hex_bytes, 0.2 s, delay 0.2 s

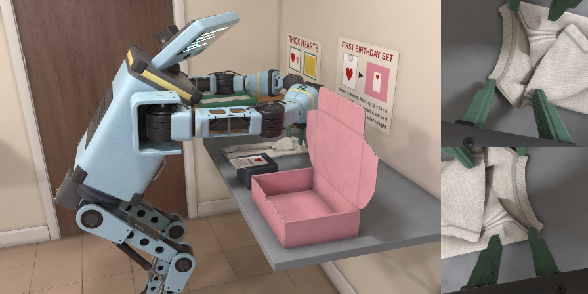R 313 623 1577, -6 99 16, 97 2 24, 33. L 289 626 1677, 2 97 -26, -97 -4 -24, 46. Base. Camera 672, -1 37 93, 100 4 0

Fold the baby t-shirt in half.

7EB8118688077F5801B347E77FA86A800800800941800800800
